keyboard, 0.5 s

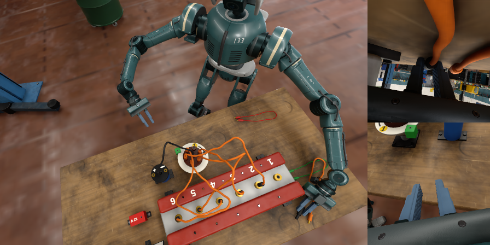R -233 789 380, 47 62 -63, -78 -6 -63, 23. L 467 896 -25, -55 56 -61, 74 0 -67, 16. Base. Camera 1711, -6 90 43, 100 7 0

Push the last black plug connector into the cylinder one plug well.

R> d27 w4 z12 L> r24 w1 x16
